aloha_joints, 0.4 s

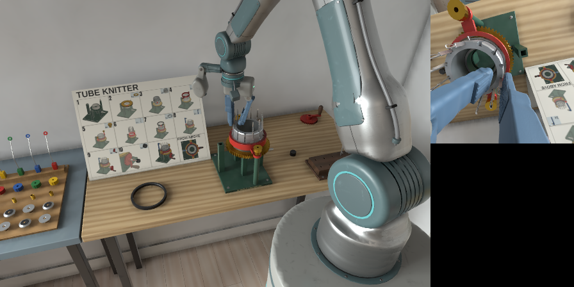R joints -30 27 111 -3 41 45, 474 244 188, 3 -2 -100, 24 97 -1, 17. Torso joints 187. Base. Camera -370 258 727, 80 4 -60, 4 -100 -3
[-0.517, 0.464, 1.940, -0.045, 0.716, 0.790, 0.19, 0.187, 0.000, 0.000, 0.000]

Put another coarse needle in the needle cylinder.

[-0.515, 0.390, 1.902, -0.040, 0.828, 0.764, 0.19, 0.187, 0.000, 0.000, 0.000]
